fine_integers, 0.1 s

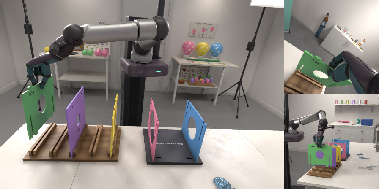R 421 -536 1030, -4 -14 -99, -26 -95 14, 0, tips 15 38 124, 23 51 125, 6 51 125, -10 40 60, -20 38 54. Base. Camera 1115 -378 1283, -86 33 -40, 32 94 8
42086,-53569,103046,29739,-4041,-276,0,1537,3753,12356,2306,5107,12512,553,5133,12466,-956,3983,6026,-2018,3807,5440,0,0,0

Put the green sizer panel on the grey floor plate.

43030,-51673,109562,29885,-2738,-200,38,1989,7055,10623,1839,3180,11508,467,3540,11485,-977,4009,6045,-1968,3820,5423,3,3,0
